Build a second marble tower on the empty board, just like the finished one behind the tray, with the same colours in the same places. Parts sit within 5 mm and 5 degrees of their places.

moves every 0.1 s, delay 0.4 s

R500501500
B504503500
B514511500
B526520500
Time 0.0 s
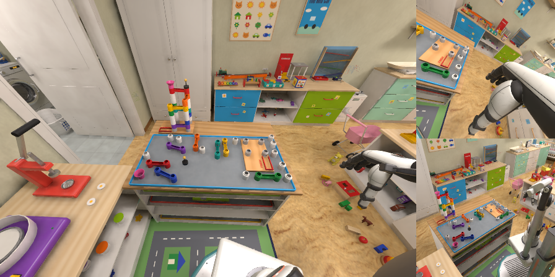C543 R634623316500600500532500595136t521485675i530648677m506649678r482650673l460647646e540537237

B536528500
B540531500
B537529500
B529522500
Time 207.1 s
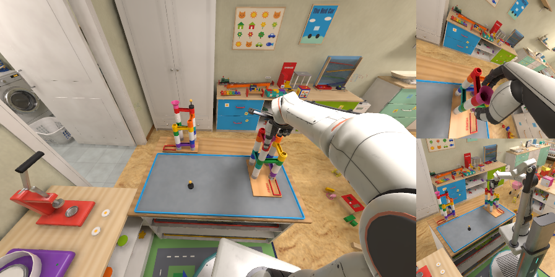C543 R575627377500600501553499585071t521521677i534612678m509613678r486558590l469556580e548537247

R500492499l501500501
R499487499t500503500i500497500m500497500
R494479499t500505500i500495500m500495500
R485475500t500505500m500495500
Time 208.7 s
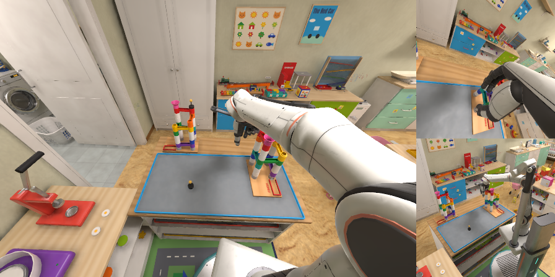C543 R538628380501600500553500585048t522532676i533602678m509601678r486557592l470556583e544538252

R464534492
R466535490
R467535488
R468535487
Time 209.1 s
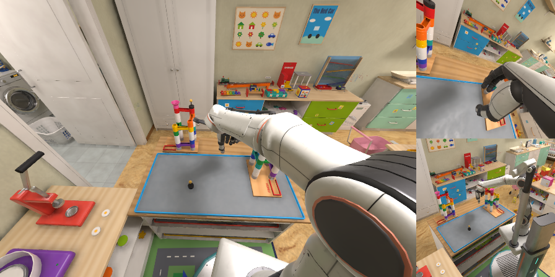C543 R521641379501600500552500585052t521530677i533603678m509603678r486557594l470555585e540539258

R469536487
R469536486
R469536486
R470537486
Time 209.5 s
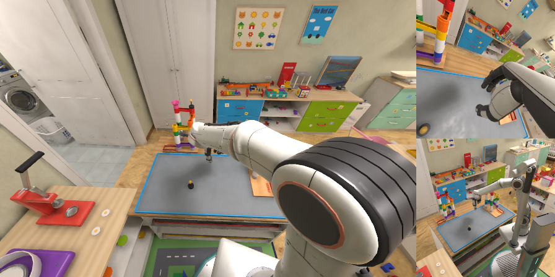C543 R505656374501600500553500585052t521530677i533603678m509603678r486557594l470555585e534542265

R470537486
R470535487500500501500
R473531488
R478526490
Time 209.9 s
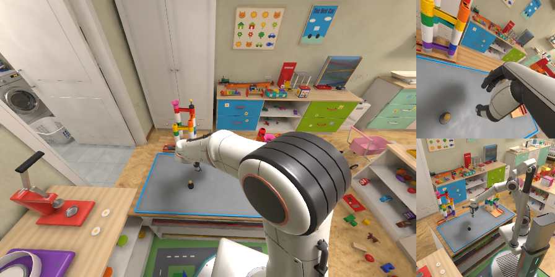C543 R491672369501600500552500585052t521530677i533603678m509603678r486557594l470555585e525546272

R484520492
R489513494
R495507497
hold
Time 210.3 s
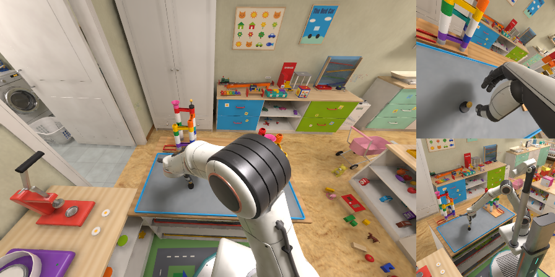C543 R478687363501600500553500585052t521530677i533603678m509603678r486557594l470555585e514552278

hold
R501500499
R501502499
R501509499
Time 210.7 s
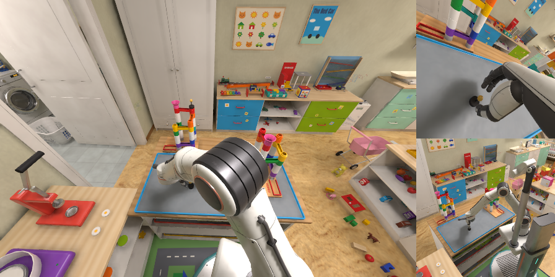C543 R472694361501600500553500585052t521530677i533603678m509603678r486557594l470555585e509556279

R501518499
R501525500
R501528499t500503500i500498500m500497500
R501524499t500508500i500492500m500492500
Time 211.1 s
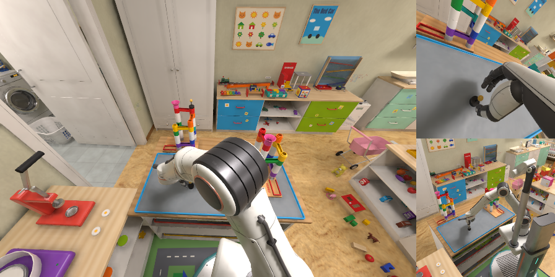C543 R472694361500600500553500585052t521530677i533603678m509603678r486557594l470555585e509556280

R501517499t500512500i500489500m500488500
R501511499t500510500i500489500m500490500
R501506500t500502500i500499500m500499500r500500499l500500499
Rt500506498i500499499m500499498r500501497l500500497
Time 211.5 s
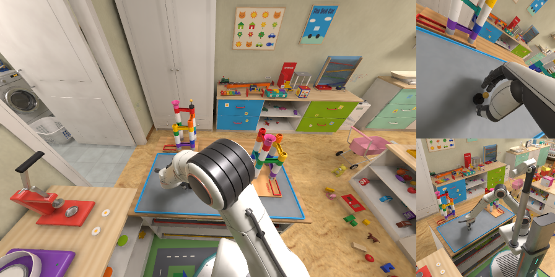C543 R473704361500600499553500585051t521531677i533603678m509603678r486557594l470555585e505561284

Rt501511497i499497499m500497498r500500496l501500496
R500501499m500495498r500500496l501501496
Rt501510498i499494499m500494499r500500496l501501496
Rr500500496l501501496
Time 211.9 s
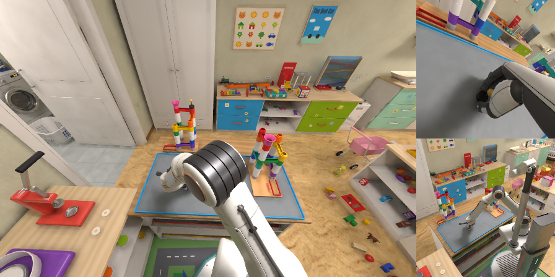C543 R473709361500600500553500585032t521539677i534593678m509592678r486557594l470555585e503564286

Rr500501496
R501499499r500501496l500501497
R501492499r500501496l500501497
R502484500
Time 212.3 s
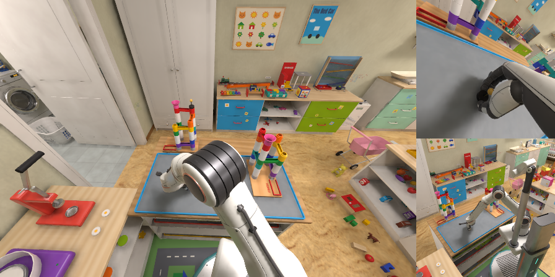C543 R472709361500600500553500585031t522542676i533594678m509593677r486557589l470556580e503564286

R507475502r499501496l500501497
R514468505
R522464508
R529464511r500502499l500501499
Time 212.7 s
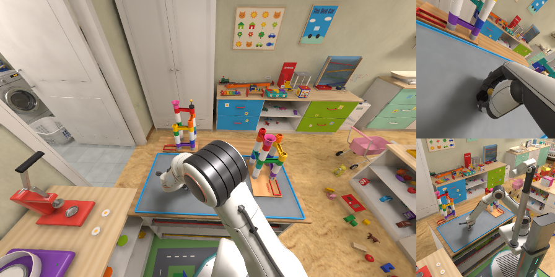C543 R473708361500600500553500585030t522541676i533594678m509592678r486558584l470558576e504563285

R534465513
R536466514
R537467514
R537467514
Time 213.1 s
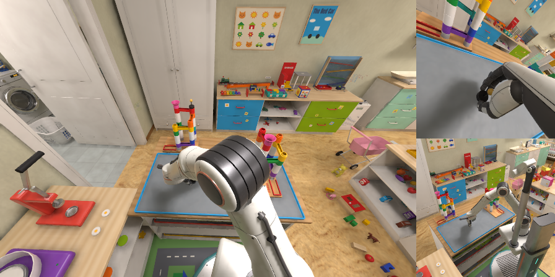C543 R478694363500600500553500585030t522541676i533594678m509592678r486558580l469559573e512555280

R537467514
R537468514
R536468514r499501499
R536468514
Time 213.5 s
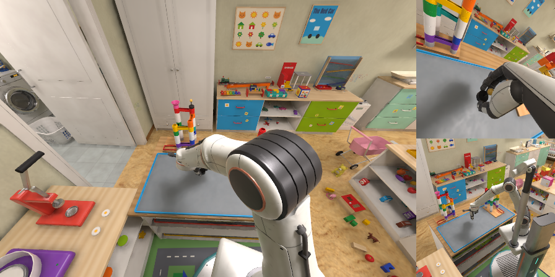C543 R493679369499600500552501585030t522541676i533594678m509592678r486560580l469560572e524547275

R537467514
R537467513
R537467514
R537469513
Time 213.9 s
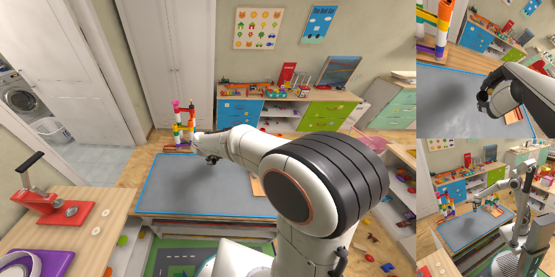C543 R509664376499600500552501585030t522541676i533594678m509592678r486560580l469560572e533543269

R537469514
R539469515
R540471515
R540474514
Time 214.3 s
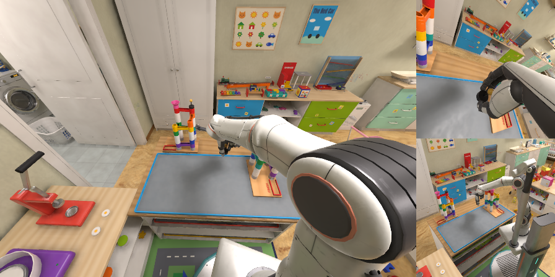C543 R525650383499600500552501585030t522541676i533594678m509592678r485561579l469560572e540541264

R541475515
R543476516
R543478516
R542481515
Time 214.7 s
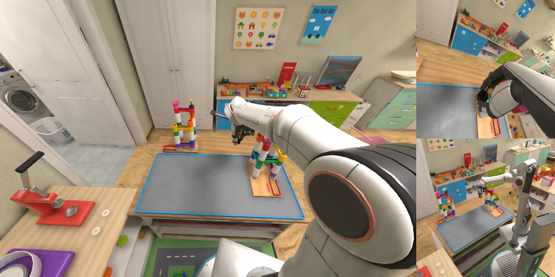C543 R542636390499600500552501585030t522541676i533594678m509592678r485561579l469560572e544540262

R540484514
R534488511
R525492508
R517495505
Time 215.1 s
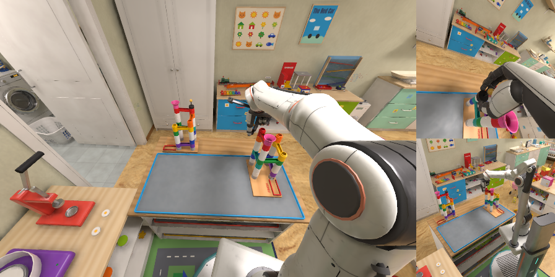C543 R559625397499600499552501585030t522541676i533594678m509592678r485561579l469560572e547541266

R509498502
hold
hold
hold
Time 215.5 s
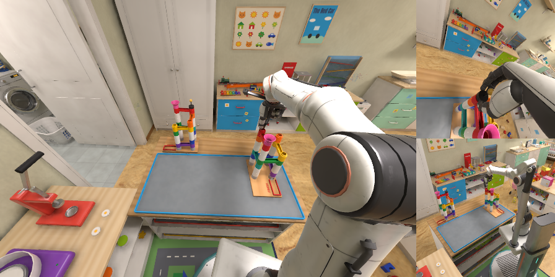C543 R574620403499600499552501585030t522541676i533594678m509592678r485561579l469560572e550543271

R500505499
R500510500
R500514499
R500515499
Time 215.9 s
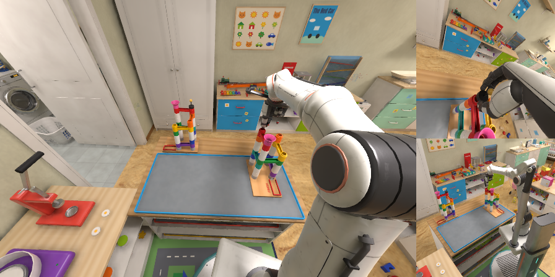C543 R576619404500600500552500585030t522541676i533594678m509592678r485561579l469560572e551543271

R501512499
R501508498
R501505498
R500505498
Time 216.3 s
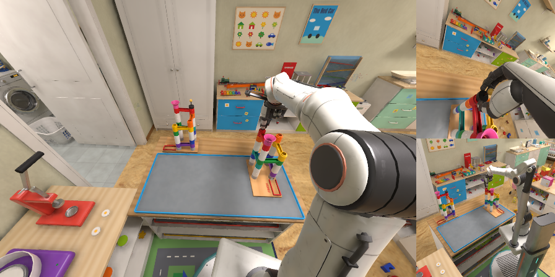C543 R576623404500600500553500585030t522541676i533594678m509592678r485561579l469560572e551543272

R500505499
R500504499
R500503499
R500503499
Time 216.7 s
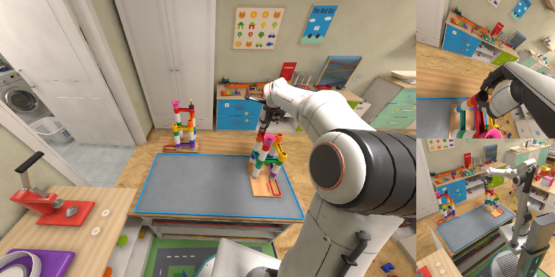C543 R576627404500600500553500585030t522541676i533594678m509592678r485561579l469560572e551543273

hold
hold
R501502498t501508498i500496499m500496499
R501501498t500503500i500499500m500499500
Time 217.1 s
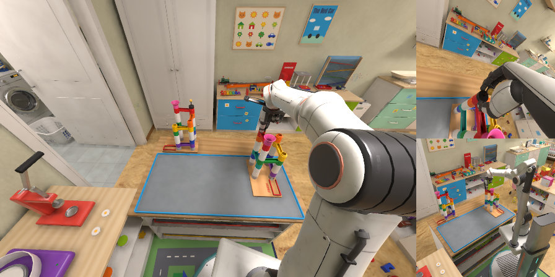C543 R576628404500600500553500585030t522541676i533594678m509592678r485561579l469560572e551544273

Rt500499500i500501500m500501500
Rt500499500i500502500
Rt500498500i500502500m500502500
Rt500498500i500503500m500503500
R500499499t500494500i500505500m500507500r500499502l500499502
R500496499t500493500i500506500m500507500r501496504
R500492498t500494500r500497509l501497507
R502489497r500499506l502496506
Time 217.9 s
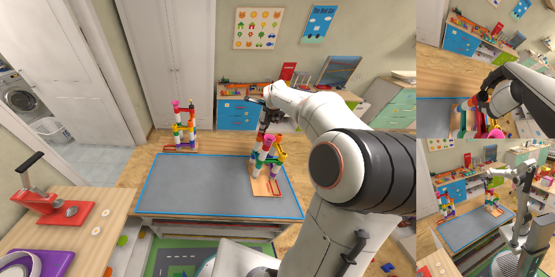C543 R576628404500600500553500585034t521539677i534595678m509594678r485561579l469560572e551544273

R509484494m500501500r500500504l501498507
R517480489t500499500r500500503l501499506
R526478483r500500503l500501504
R532479478t500497500i500502500m500503500r500500503l501500503
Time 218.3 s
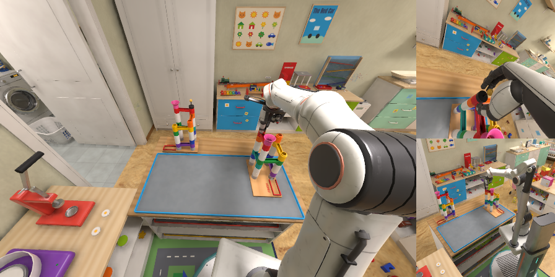C543 R576627404500600500553500585047t521532677i534601678m509601678r486557584l468558575e551543272

R535481477t500492500i500508500m500508500r500500503
R534482478t500487500i500513500m500513500r500500503
R529484481t500488500i500512500m500512500
R524486484
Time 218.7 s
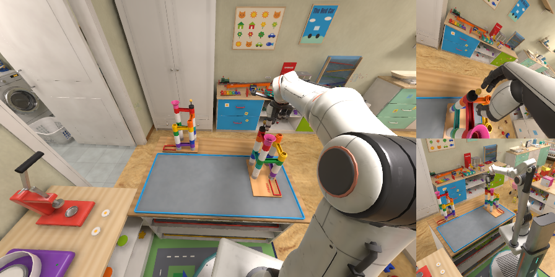C543 R583618400500600500553500585049t521531676i534602678m509602678r486557590l469555583e552542268

R518490488
R513493491
R507497494
hold
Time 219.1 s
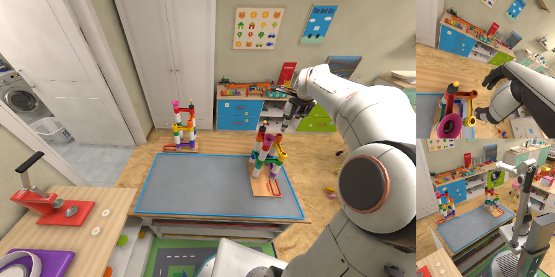C543 R598610391500600500552500585073t521520677i534614678m509614678r486557593l470555585e554540262

hold
hold
hold
R500500499
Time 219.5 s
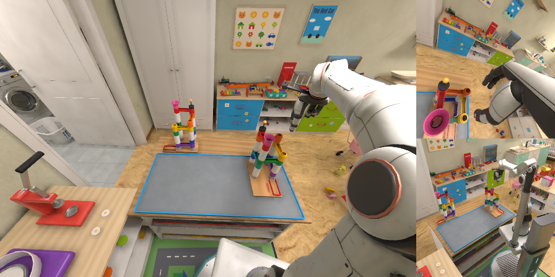C543 R604607387500600500553500585078t521517677i534616678m509617678r486557593l470555585e554540260

hold
hold
hold
hold
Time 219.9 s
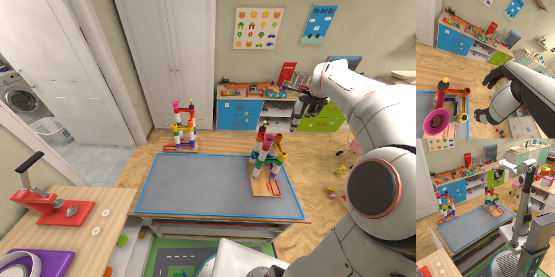C543 R604607387500600500553500585078t521517677i534616678m509617678r486557593l470555585e554540260

hold
hold
hold
hold
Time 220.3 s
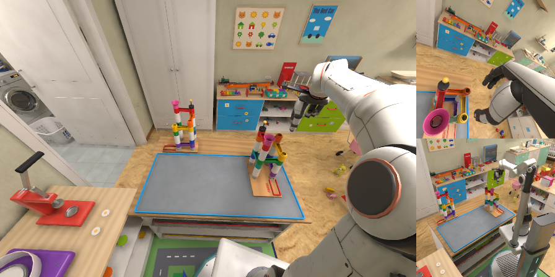C543 R604607387500600500553500585078t521517677i534616678m509617678r486557593l470555585e554540260

done
